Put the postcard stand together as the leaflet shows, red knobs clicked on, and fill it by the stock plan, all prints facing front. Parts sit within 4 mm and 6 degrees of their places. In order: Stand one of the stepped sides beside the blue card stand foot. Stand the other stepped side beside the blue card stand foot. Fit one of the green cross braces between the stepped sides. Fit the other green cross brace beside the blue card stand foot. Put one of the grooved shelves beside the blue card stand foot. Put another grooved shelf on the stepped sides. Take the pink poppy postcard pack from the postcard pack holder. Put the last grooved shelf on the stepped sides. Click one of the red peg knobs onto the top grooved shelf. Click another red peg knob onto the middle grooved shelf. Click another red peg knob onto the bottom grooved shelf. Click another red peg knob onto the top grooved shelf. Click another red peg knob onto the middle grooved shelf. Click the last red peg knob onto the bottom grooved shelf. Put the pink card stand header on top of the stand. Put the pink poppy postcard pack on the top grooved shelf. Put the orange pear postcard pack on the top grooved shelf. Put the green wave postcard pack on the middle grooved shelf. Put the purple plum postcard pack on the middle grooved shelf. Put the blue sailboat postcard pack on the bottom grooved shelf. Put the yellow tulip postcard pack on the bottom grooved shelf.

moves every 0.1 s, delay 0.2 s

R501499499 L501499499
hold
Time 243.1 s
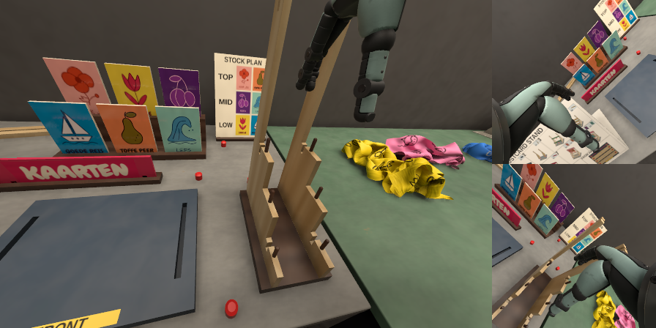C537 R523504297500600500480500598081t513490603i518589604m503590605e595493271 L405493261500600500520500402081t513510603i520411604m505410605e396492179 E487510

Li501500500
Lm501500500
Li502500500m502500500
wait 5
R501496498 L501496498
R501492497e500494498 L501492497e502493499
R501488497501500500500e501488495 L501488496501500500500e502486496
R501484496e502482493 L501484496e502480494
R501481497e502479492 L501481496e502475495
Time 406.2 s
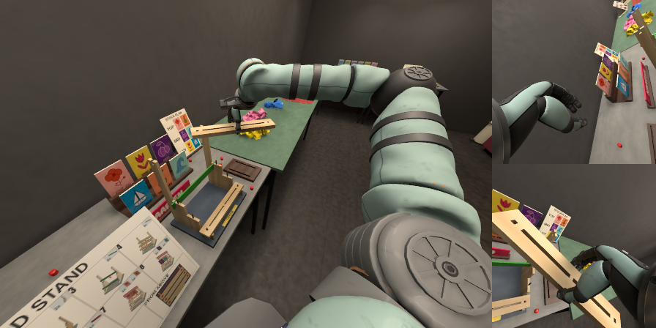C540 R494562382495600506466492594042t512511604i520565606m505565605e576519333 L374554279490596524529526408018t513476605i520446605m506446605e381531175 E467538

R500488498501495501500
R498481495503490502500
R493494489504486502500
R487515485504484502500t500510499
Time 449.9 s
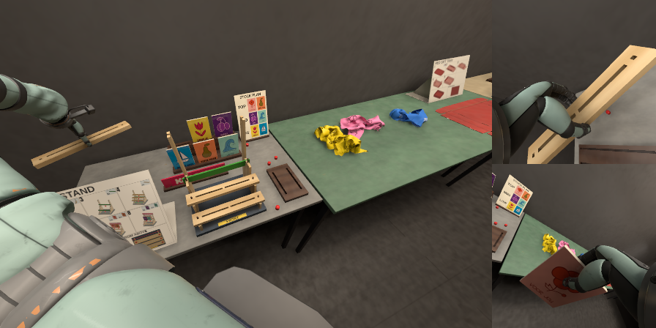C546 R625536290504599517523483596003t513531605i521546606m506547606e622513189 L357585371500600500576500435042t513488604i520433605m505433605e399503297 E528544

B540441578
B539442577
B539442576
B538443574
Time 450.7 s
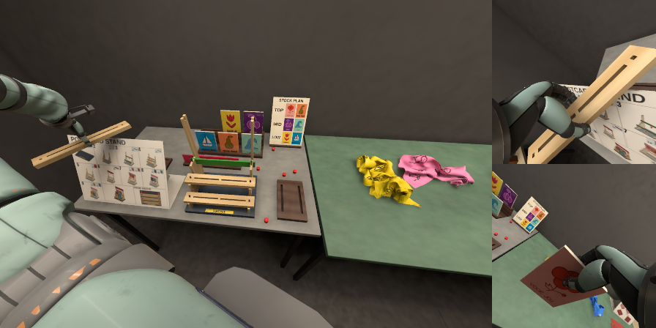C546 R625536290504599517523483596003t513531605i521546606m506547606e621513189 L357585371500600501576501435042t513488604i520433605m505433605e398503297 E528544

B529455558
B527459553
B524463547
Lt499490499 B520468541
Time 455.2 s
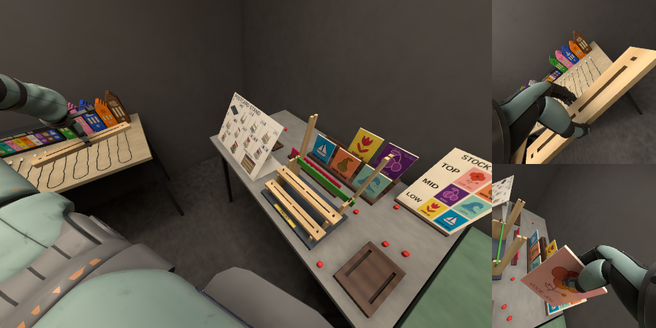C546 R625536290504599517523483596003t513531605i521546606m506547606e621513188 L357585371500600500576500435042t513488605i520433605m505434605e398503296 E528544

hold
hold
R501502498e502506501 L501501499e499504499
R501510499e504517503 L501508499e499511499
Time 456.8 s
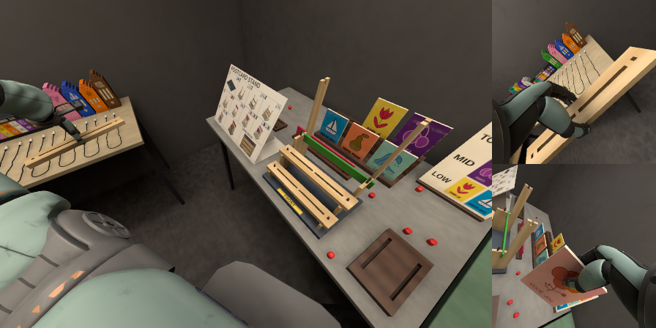C550 R621534282504599516523483596003t513531605i521546606m506547606e621518182 L352582362500600500576500435042t513488605i520433605m505434605e396501288 E528544

hold
L501494499501505500500
L503489500501511500500
L507485499501514499500
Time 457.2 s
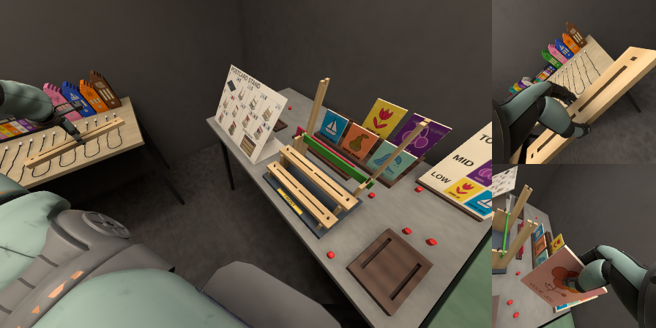C550 R621534282504599516523483596003t513531605i521546606m506547606e621518183 L353583363500600500575500434042t513488605i520433605m505434605e396501288 E528544

L511482499501516499500
L515482500501518499500
L520484500501518499500
L526485500502518498500
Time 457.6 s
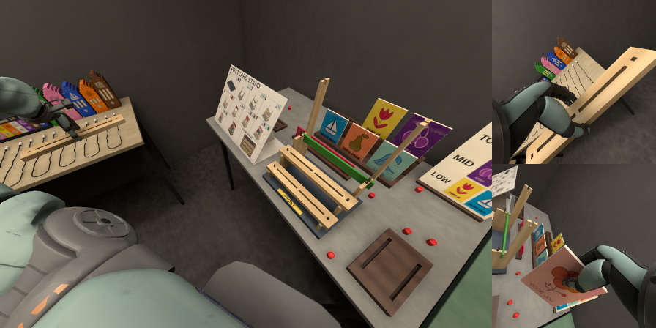C550 R621534282504599516523483596003t513531605i521546606m506547606e621518183 L356576363501600502559501419042t513488605i520433605m505434605e392501280 E528544

L530486501502518498500
L534487500502518498500
L539488499501518498500
L544488499501518498500
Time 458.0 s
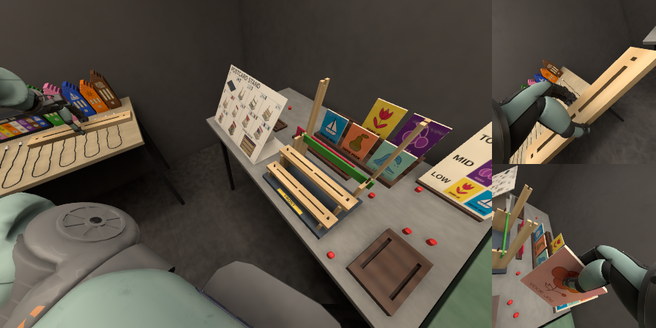C550 R621534282504599516523483596003t513531605i521546606m506547606e621518183 L368571364504600503534502406042t513488605i520433605m505434605e389502272 E528544

L547489498502518498500
L550491497502517498500
L552492496502517497500
L552493496502516497500
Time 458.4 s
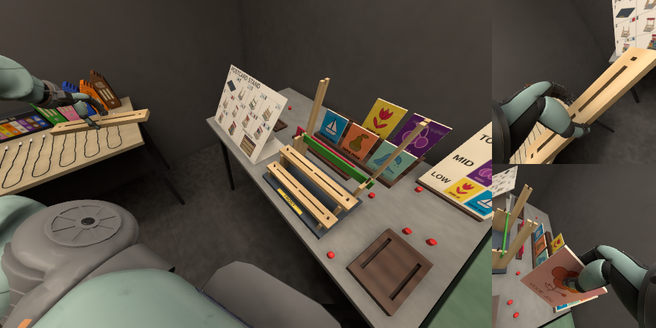C550 R621534282504599516523483596003t513531605i521546606m506547606e621518183 L388567363507600504507504400042t513488605i520433605m505434605e388503268 E528544

L552494495501515498500
L553495494501514498500
L553496494502513497500
L552497494502512497500
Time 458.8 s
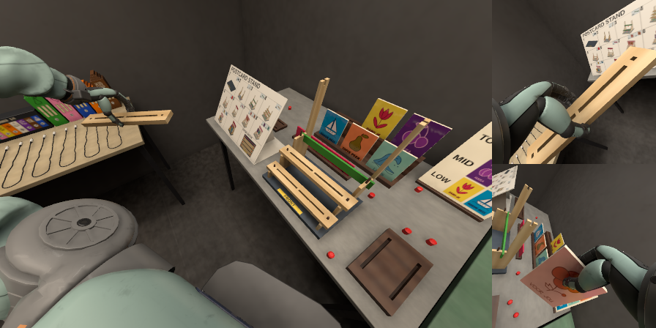C550 R621534282504599516523483596003t513531605i521546606m506547606e621518183 L411564362510599505483506402042t513488605i520433605m505434605e388503268 E528544

L552497493502512498500
L552498492501511498500
L552499492501511498500
L553500492502511498500
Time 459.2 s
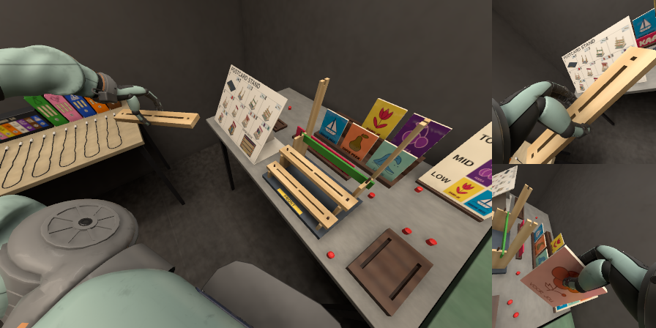C550 R621534282504599516523483596003t513531605i521546606m506547606e621518183 L434563359514599505465510407042t513488605i520433605m505434605e389503273 E528544

L552501491502510498500
L552501491502509498500
L552501491501509498500
L552502490501509498500
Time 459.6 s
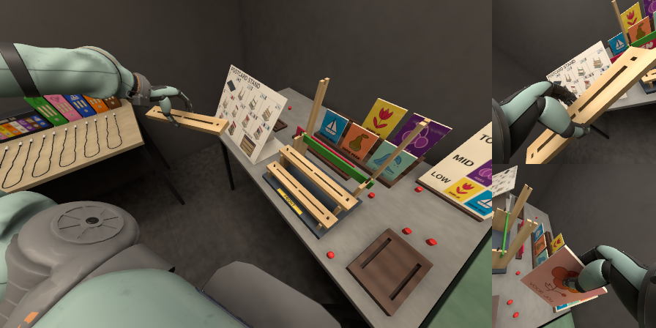C550 R621534282504599516523483596003t513531605i521546606m506547606e621518183 L458564356516599506451513414042t513488605i520433605m505434605e391504284 E528544

L551503491502509498500
L551503491502508498500
L550502492502507498500e518575562
Re500500500 L551503492502507498500e533560554
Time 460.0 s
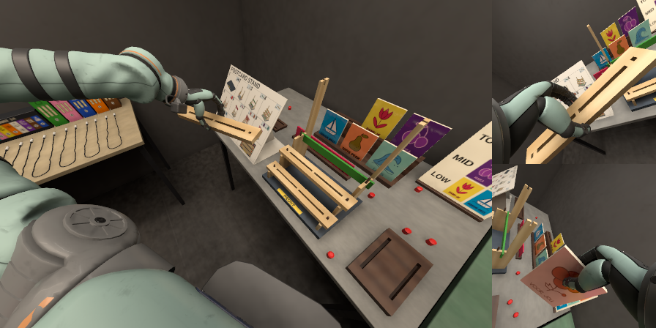C550 R621534282504599516523483596003t513531605i521546606m506547606e621518183 L481566352518598505440515422042t513488605i520433605m505434605e391525306 E528544

L552504490503507499500
L552504490503507499500
L552504490502507499500
L550506490502507499500
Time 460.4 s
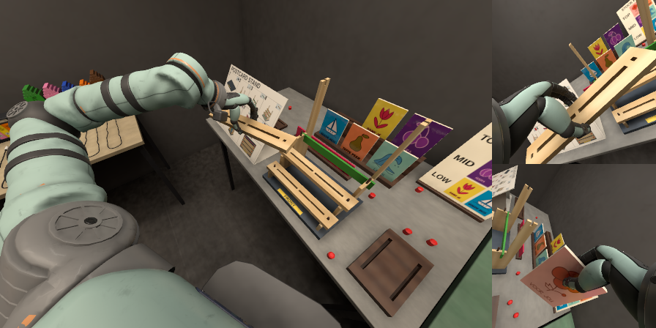C550 R621534282504599516523483596003t513531605i521546606m506547606e621518182 L504568348520598506432519429042t513488605i520433605m505434605e409546327 E528544

L550508491502506499500i500504500
L549509492502506499500
L549510492503506499500
L549511493503505499500
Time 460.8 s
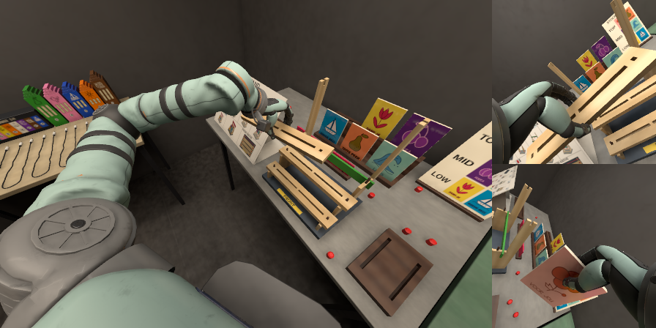C550 R621534282504599516523483596003t513531605i521546606m506547606e621518182 L527571345521597507426521436042t513488605i520433606m505434605e432554337 E528544

L548513494503505500500
L545516496503505500500
R498498499 L540519497503504499500
L528519499503503499500
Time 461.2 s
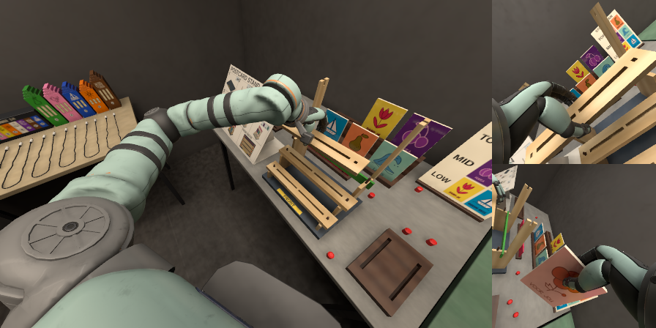C550 R621534282504599516523483596003t513531605i521546606m506547606e620518182 L549577342521597510421523444042t513488605i520433606m505433605e453560338 E528544

L516517501503502500500
L506510502
hold
hold
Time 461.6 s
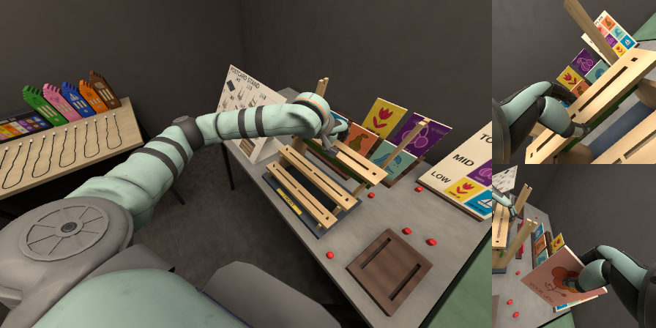C550 R620534282504599516523483596003t513531605i521546606m506547606e620518182 L561585342521597513418525448042t513488605i520433606m505433605e461565336 E528544

hold
hold
hold
hold
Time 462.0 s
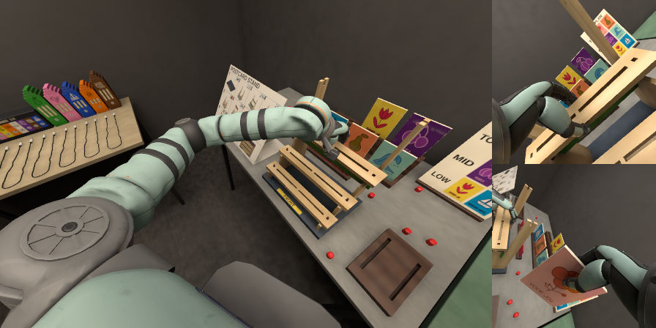C550 R621534282504599516523483596003t513531605i521546606m506547606e620518182 L561586342522597513418525448042t513488605i520433606m505433605e461565336 E528544

L497499500
L496499500
hold
hold
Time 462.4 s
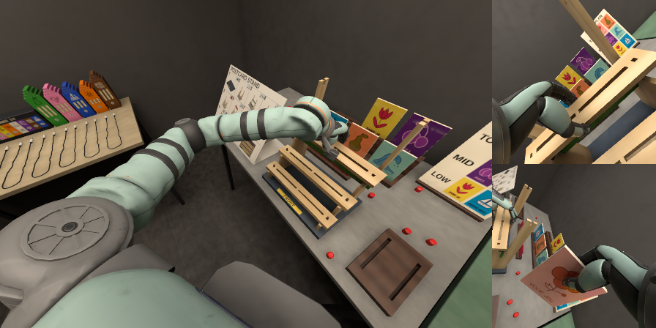C550 R621534282503599516523483596003t513531605i521546606m506547606e620518182 L561586342522597513418525448042t513488605i520433606m505433605e460565336 E528544

hold
L497502500498500498500
L496505501497500497500
L497505500498500498500
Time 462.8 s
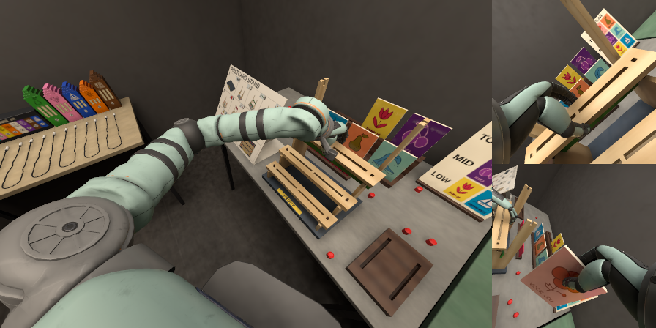C550 R621534282503599516523483596003t513531605i521546606m506547606e620518182 L560587342523597512419526448042t513488605i520433606m505433605e459566336 E528544

L498503500
L500502500
L501500500
L502499501
